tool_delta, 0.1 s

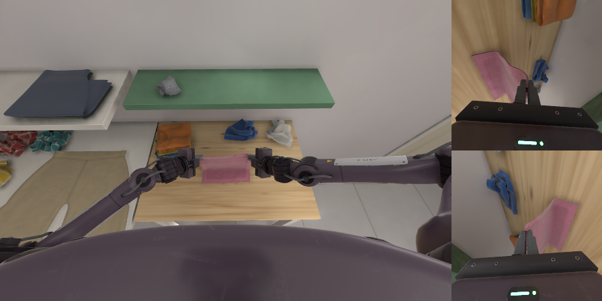R 110 636 358, -37 69 62, 1 67 -75, 2. L -114 636 357, 37 69 62, -1 -67 75, 4. Base. Head 0 58. Camera 800, 0 85 53, 100 0 0

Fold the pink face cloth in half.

R511497528497500501499 L511503528503500499502 B500500500
